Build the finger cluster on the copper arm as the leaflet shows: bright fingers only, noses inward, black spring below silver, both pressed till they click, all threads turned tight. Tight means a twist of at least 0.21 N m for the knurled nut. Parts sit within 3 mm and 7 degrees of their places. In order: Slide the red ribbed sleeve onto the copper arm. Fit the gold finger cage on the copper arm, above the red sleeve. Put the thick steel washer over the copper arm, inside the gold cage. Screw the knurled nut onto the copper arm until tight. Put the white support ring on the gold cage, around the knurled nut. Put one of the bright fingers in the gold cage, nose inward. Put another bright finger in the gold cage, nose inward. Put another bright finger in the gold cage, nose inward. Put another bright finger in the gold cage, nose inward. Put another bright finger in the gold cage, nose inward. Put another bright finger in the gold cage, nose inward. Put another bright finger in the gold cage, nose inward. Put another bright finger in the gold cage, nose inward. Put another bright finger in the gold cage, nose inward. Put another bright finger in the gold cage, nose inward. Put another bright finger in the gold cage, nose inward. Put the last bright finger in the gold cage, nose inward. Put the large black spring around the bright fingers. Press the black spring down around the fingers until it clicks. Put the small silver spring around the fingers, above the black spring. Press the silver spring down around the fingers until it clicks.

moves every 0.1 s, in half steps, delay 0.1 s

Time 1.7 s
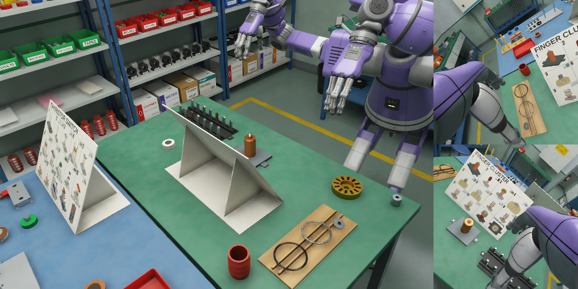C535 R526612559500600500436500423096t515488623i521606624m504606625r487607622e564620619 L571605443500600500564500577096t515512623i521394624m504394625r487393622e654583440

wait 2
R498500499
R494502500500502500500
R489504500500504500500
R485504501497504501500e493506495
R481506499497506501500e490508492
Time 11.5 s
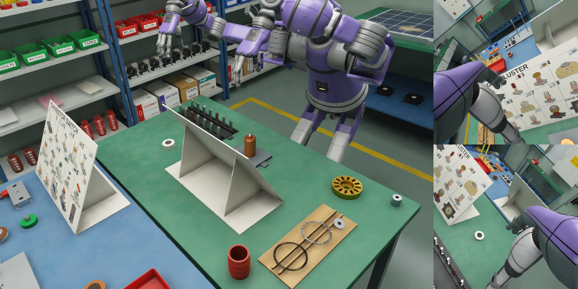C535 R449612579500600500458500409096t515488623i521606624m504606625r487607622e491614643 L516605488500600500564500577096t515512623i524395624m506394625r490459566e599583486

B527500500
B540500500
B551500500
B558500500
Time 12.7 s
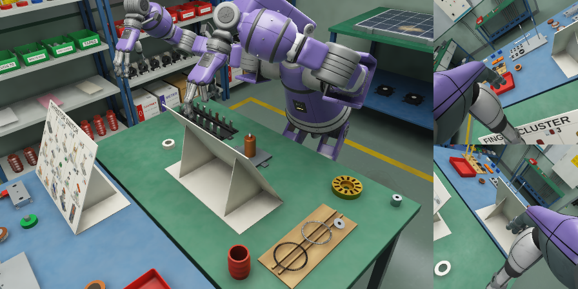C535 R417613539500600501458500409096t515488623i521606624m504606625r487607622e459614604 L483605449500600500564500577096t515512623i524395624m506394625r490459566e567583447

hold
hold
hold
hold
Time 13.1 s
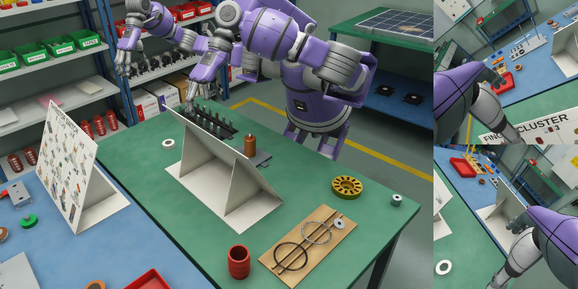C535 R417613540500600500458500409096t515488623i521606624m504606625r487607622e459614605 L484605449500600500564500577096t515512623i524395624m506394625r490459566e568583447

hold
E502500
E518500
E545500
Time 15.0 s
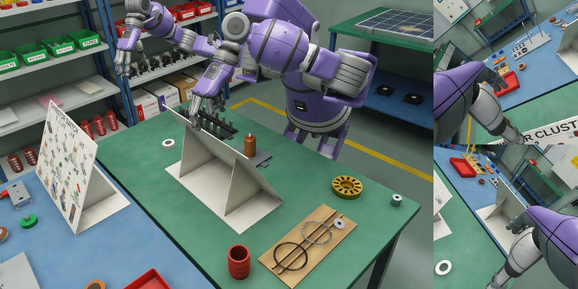C535 R417612540500600500458500409096t515488623i521606624m504606625r487607622e459614604 L489610431500600500569500573079t515502624i524409625m506405625r490459566e576591438

L533536374500520500500t500496500i500503500m500501500
L532536375499522501500t500487501i500507500m500504500r500500498
L530540377499522501500t500496500i500501500m500502500r500501500
L529552381500522500500t500501500i500498500m500501500
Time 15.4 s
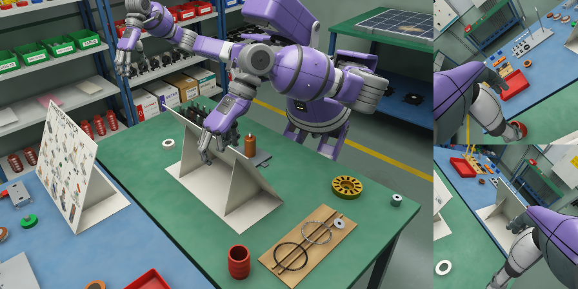C535 R417612540500600500458500409096t515488623i521606624m504606625r487607622e459614605 L495617407500600500578500563071t515496624i524412625m506409625r490459566e582597434

L525568394500524500500r500500501
L517596424499524501500t500503500
L511616458497522500500e518562486
L505628483497518500500e523566486
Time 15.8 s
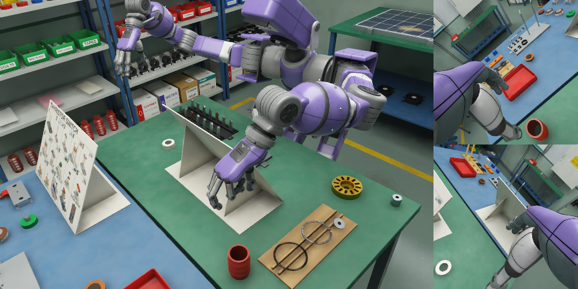C535 R417612540500600500458500409096t515488623i521606624m504606625r487607622e459614605 L500632385500600501588499548071t515497625i524410625m506410625r490460566e581607432

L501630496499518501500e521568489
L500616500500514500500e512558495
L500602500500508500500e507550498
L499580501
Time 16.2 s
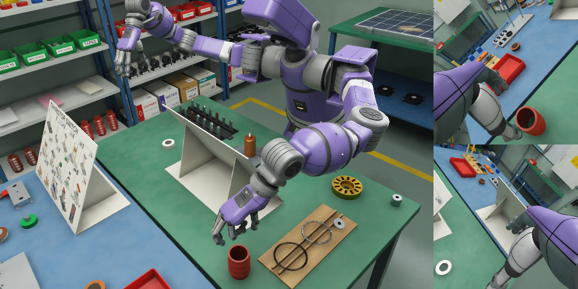C535 R417613540500600500458500409096t515488623i521606624m504606625r487607622e459614605 L501660382500600500593500536072t515497625i524410625m506410625r490460566e585621429

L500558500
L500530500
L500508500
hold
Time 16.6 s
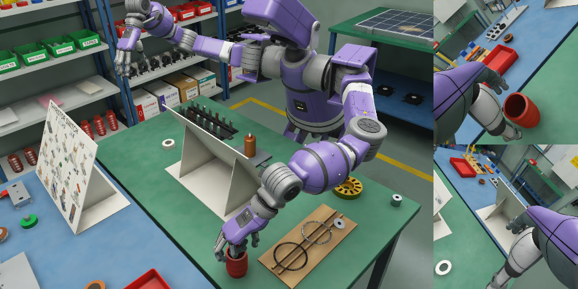C535 R417612540500600500458500409096t515488623i521606624m504606625r487607622e459614605 L501673382500600500594500535072t515497625i524410625m506410625r490460566e586628429

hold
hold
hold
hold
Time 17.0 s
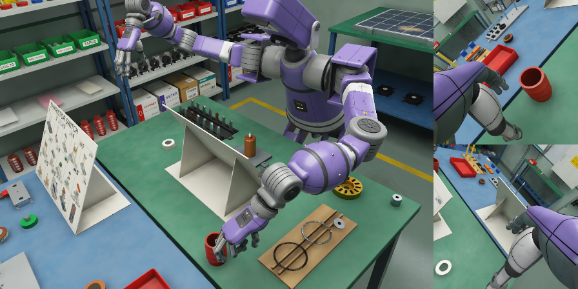C535 R417612540500600500458500409096t515488623i521606624m504606625r487607622e459614605 L501673382500600500594500535072t515497625i524410625m506410625r490460566e586628429

L520484483
L542470465
L561474450
L569488441
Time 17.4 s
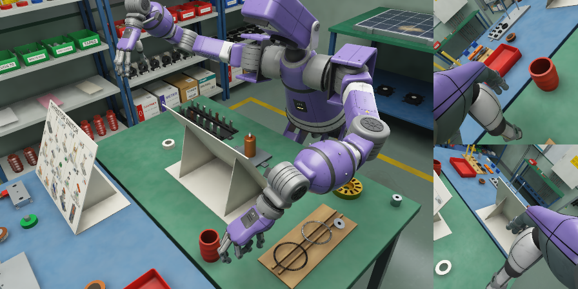C535 R417613540500600500458500409096t515488623i521606624m504606625r487607622e459614605 L505670379500600500594500535072t515497625i524410625m506410625r490460566e588627429

L565496446
L552500458
L529500477
hold
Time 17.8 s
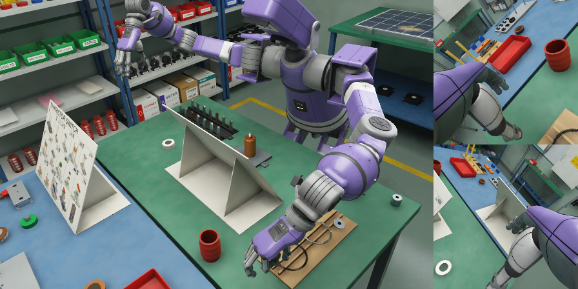C535 R417612540500600500458500409096t515488623i521606624m504606625r487607622e459614605 L519668367500600500594500535072t515497625i524410625m506410625r490460566e591626428

hold
B499500500
B493498500
B481494500
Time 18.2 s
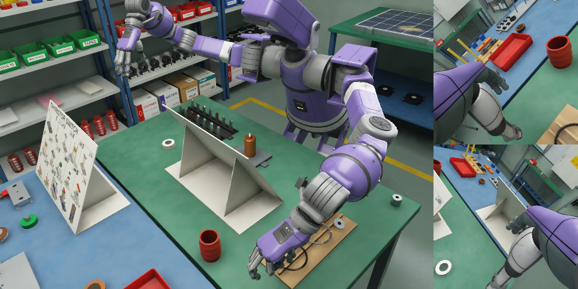C535 R417613540500600500458500409096t515488623i521606624m504606625r487607622e459614605 L520668367500600500594500535072t515497625i524410625m506410625r490460566e591626428

B468490500
B456486500
B448484500
B443483500
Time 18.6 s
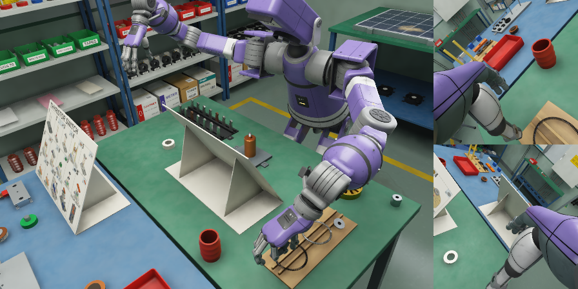C535 R423612555500600500458500409096t515488623i521606624m504606625r487607622e467614623 L526668382500600500594500535072t515497625i524410625m506410625r490460566e598626447

B443482500
B446483500
B449484500
B457487500
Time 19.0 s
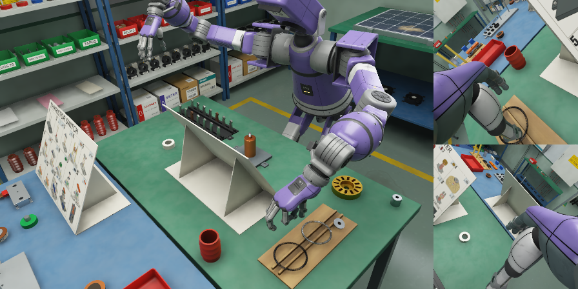C535 R432612577500600500458500409096t515488623i521606624m504606625r487607622e474614641 L535668403500600500594500535072t515497625i524410625m506410625r490460566e606626465

B469490500
B481494500
hold
hold
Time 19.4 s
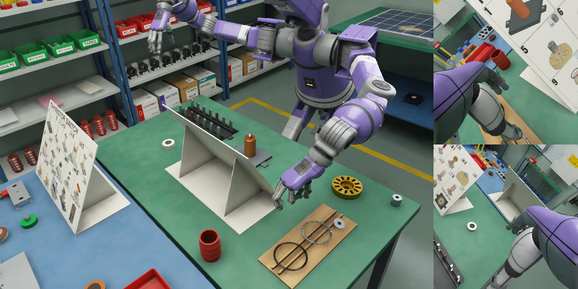C535 R438612592499600500458500409096t515488623i521606624m504606625r487607622e480614656 L541668418500600500594500535072t515497625i524410625m506410625r490460566e612626479

hold
hold
hold
hold
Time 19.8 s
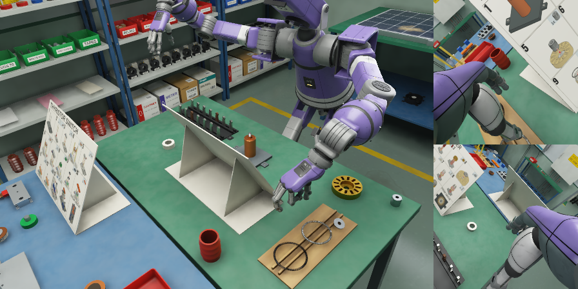C535 R438613590500600500458500409096t515488623i521606624m504606625r487607622e480614655 L540668417500600500594500535072t515497625i524410625m506410625r490460566e611626479

hold
hold
B503502499
B510507495
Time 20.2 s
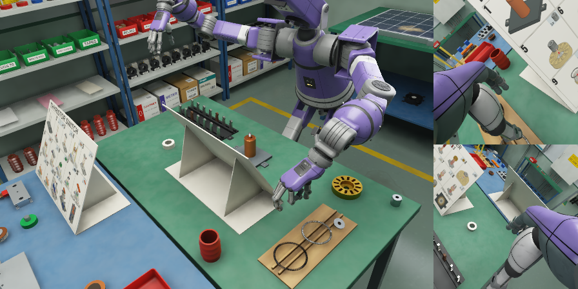C535 R438612591500600500458500409096t515488623i521606624m504606625r487607622e480614655 L540668417500600500594500535072t515497625i524410625m506410625r490460566e611626479

B520513491
B529519487
B537525484
B542529481
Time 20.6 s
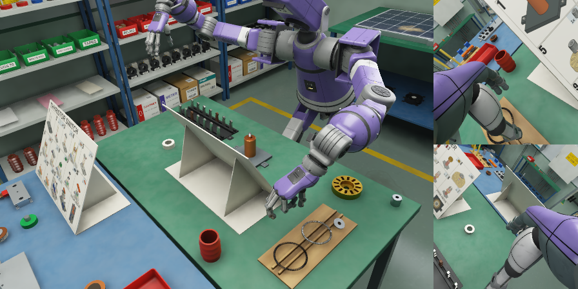C535 R436612583500600500455500411096t515488623i521606624m504606625r487607622e481614645 L532668406500600500595500531072t515497625i524410625m506410625r490460566e605626464

B546531479
B549532478
B550533478
B550533477
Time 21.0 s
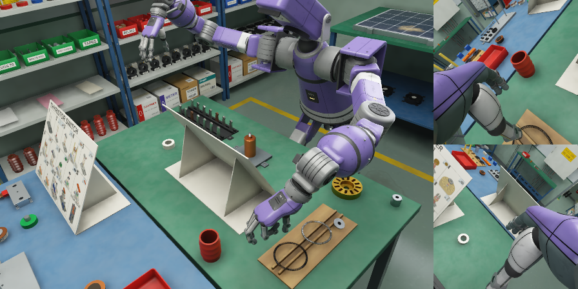C535 R433612570500600500450500414096t515488623i521606624m504606625r487607622e481614633 L518668388500600500597500526072t515497625i524410625m506410625r490460566e597626446

B547531478
B543528481
B536525484
B529520487
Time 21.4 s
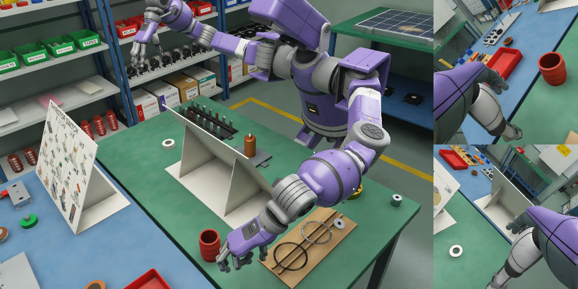C535 R428613556500600500444500417096t515488623i521606624m504606625r487607622e480614615 L502668369500600500598500520072t515497625i524410625m506410625r490460566e583626421

B521514490
B512508494
hold
hold
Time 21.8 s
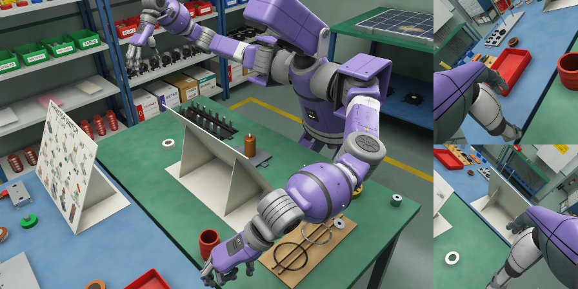C535 R426613551500600501442500418096t515488623i521606624m504606625r487607622e479614607 L495668362500600500599500517072t515497625i524410625m506410625r490460566e576626410

hold
hold
hold
hold
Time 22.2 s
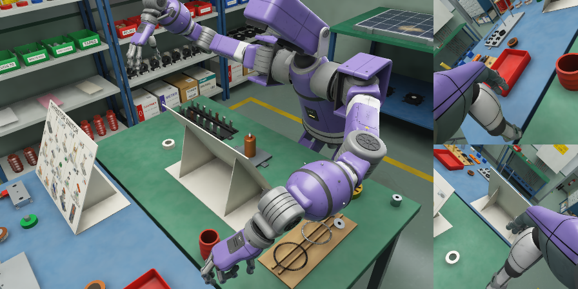C535 R426612551500600500442500418096t515488623i521606624m504606625r487607622e480614607 L495668362500600500599500517072t515497625i524410625m506410625r490460566e577626410

hold
L484500537500510500500
L469502575500526500500
L461504598500550500500
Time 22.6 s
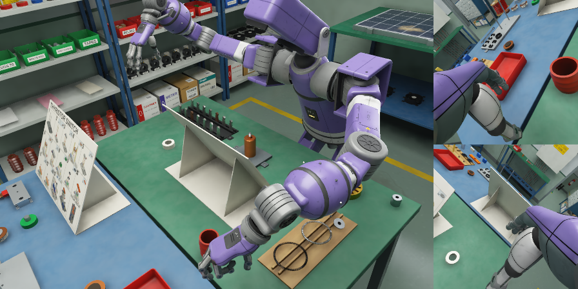C535 R426612551500600500442500418096t515488623i521606624m504606625r487607622e480614607 L492668370500600500600500508072t515497625i524410625m506410625r490460566e578627410

L459504609500570500500
L460506600500558500500
L465510584501536498500e472504511
L476518563503518499500
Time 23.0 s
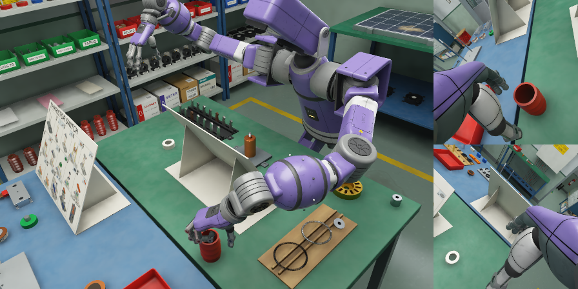C535 R426613551500600500442500418096t515488623i521606624m504606625r487607622e480614607 L484669390500600499595500470072t515497625i524410625m506410625r490460566e573629412

L485522540
L493516519
L498504503500500500500
hold
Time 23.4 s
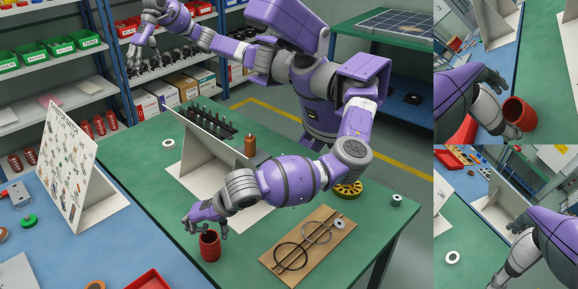C535 R426612551500600500442500418096t515488623i521606624m504606625r487607622e480614607 L482673397500600500594500466072t515497625i524410625m506410625r490460566e571631413

hold
L500514500
L500526500
L500528500
L500522500
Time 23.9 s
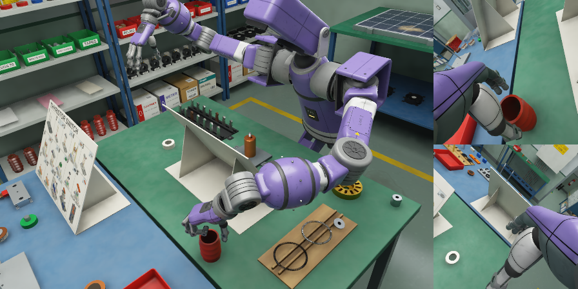C535 R426612551500600500442500418096t515488623i521606624m504606625r487607622e480614607 L482676397500600500594500466072t515497625i524410625m506410625r490460566e571633413

L500516500
L498512499
hold
L500502500
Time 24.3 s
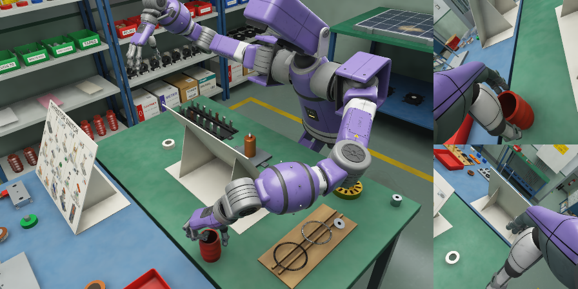C535 R426612551500600500442500418096t515488623i521606624m504606625r487607622e480614607 L481680397500600500594500466072t515497625i524410625m506410625r490460566e571635413

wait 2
Lt500498500i500503500m500503500
L500502500t500496500i500505500m500505500
Lt500496500i500505500
Lt500496500i500505500m500505500
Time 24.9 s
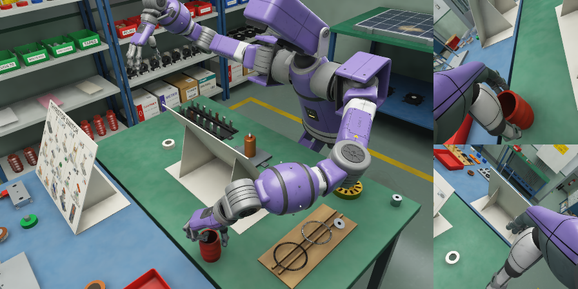C535 R426612551500600500442500418096t515488623i521606624m504606625r487607622e480614607 L481680397500600500594500466068t515495625i524412625m506412625r490460566e571635413

Lt500496500i500505500m500505500
Lt500496500i500505500m500505500
Lt500496500i500505500m501505500
Lt500496500i500505500m501505500
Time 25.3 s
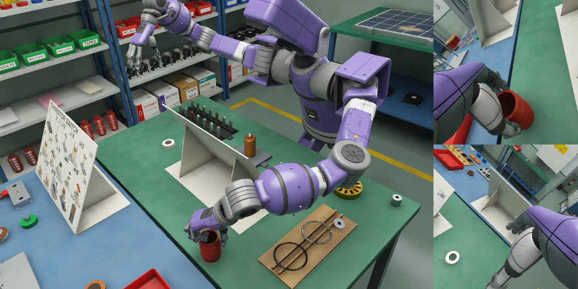C535 R426612551500600500442500418096t515488623i521606624m504606625r487607622e480614607 L481680397500600500594500466057t515490625i524419625m506418625r490460566e571635413

Lt500501500i500501500m500505500
Lt500493500i500503500m500503500r500500499
Lt501483498i499506499m500505498r500500497
Lt501476497i499510499m500508498
Lr500500497
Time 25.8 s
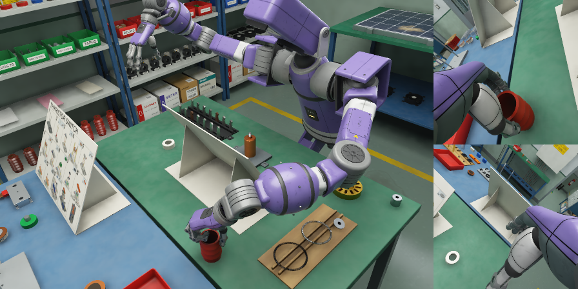C535 R426612551500600500442500418096t515488623i521606624m504606625r487607622e480614607 L481680397500600500594500466053t515489625i524421625m506421626r490460565e571635413

Lt502477496i499513498m499512497r500500497
L505496499
L523478493r500500497
L546458486r500500497
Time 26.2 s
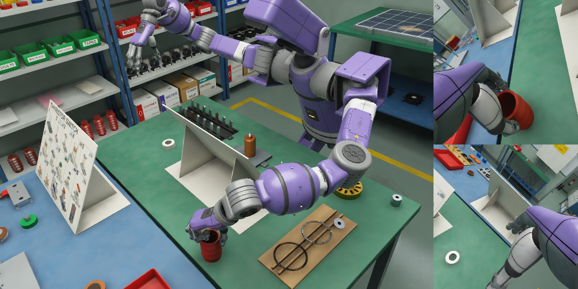C535 R426613551500600500442500418096t515488623i521606624m504606625r487607622e480614607 L482680397500600500594500465051t515487624i524421625m506421625r490460561e571635413

L574452475
L594462468r500499497e588482474
L602468466
L604470468
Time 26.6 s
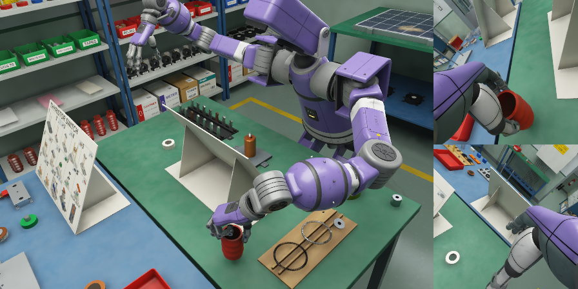C535 R426612551500600500442500418096t515488623i521606624m504606625r487607622e480614607 L503669390500600500594500466051t515487624i524421625m506422625r490459557e591631407

L598472471r499499499
L589474473
L577478474
L562482479
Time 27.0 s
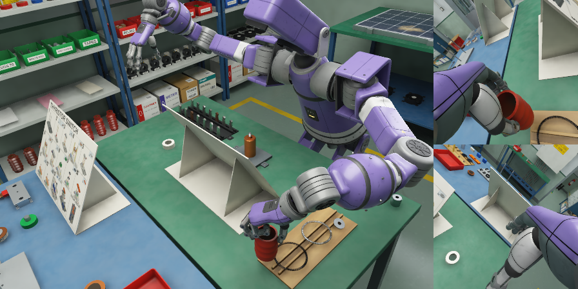C535 R426612551500600500442500418096t515488623i521606624m504606625r487607622e480614607 L520664385500600500594500466051t515487624i524421625m506422625r489458556e604630406

L535490489
hold
hold
hold
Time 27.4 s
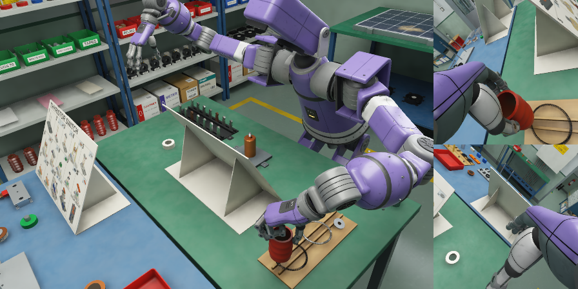C535 R426612551500600500442500418096t515488623i521606624m504606625r487607622e480614607 L527663382500600500594500466051t515487624i524421625m506422625r489458556e610629407

B499499500
B493496500
B482491500
B470484500
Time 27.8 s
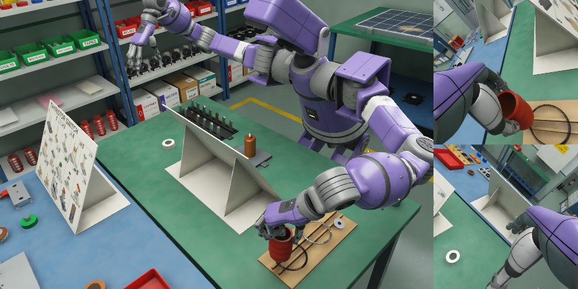C535 R427613553500600501442500418096t515488623i521606624m504606625r487607622e480614608 L527663384500600501594500466051t515487624i524421625m506422625r489458556e611629408

B459478500
B451474500
B448472500
B448472500
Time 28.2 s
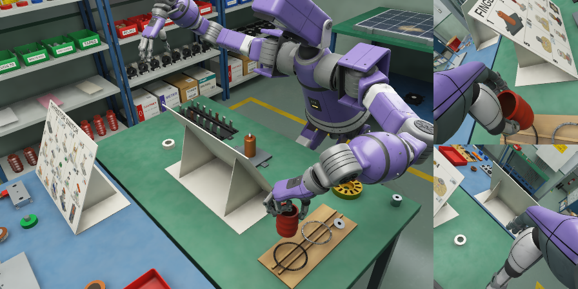C535 R435612573500600500442500418096t515488623i521606624m504606625r487607622e487614626 L535663404500600500594500466051t515487624i524421625m506422625r489458556e618629425

L500498500 B451474500
B457477500
B466482500
B479489500
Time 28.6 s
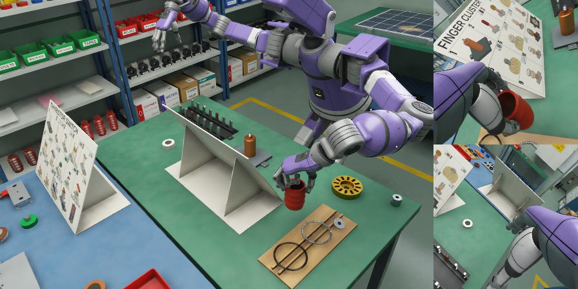C535 R444612596499600500442500418096t515488623i521606624m504606625r487607622e496614649 L544662426500600500594500466051t515487624i524421625m506422625r489458556e627629448

L497506493500500500500 B491495500
L499504495
hold
hold
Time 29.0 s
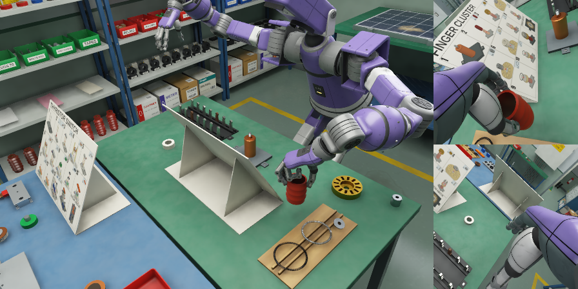C535 R445613599500600500442500418096t515488623i521606624m504606625r487607622e499614655 L545663430500600500594500466051t515487624i524421625m506422625r489458556e629629454

hold
hold
hold
hold
L495462511
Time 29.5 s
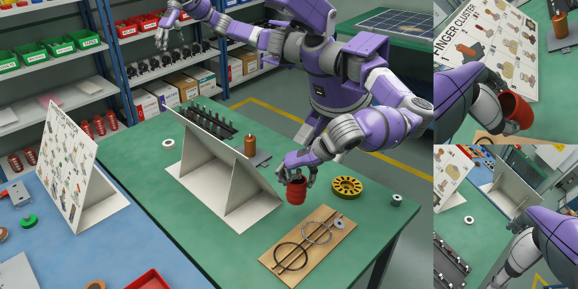C535 R445612599500600500442500418096t515488623i521606624m504606625r487607622e498614654 L545663430500600500594500466051t515487624i524421625m506422625r489458556e629629454

L489426529
L478430564
L466458599
L459478613e489490498
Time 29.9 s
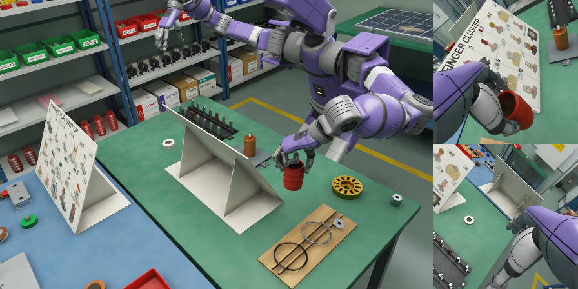C535 R445612599500600500442500418096t515488623i521606624m504606625r487607622e498614655 L542651440500600499594500466051t515487624i524421625m506422625r489458556e628626453

L456486618e482492498
L457492621e471498498
L458494619t501477496r500499500e459496498
L456492618e449494499
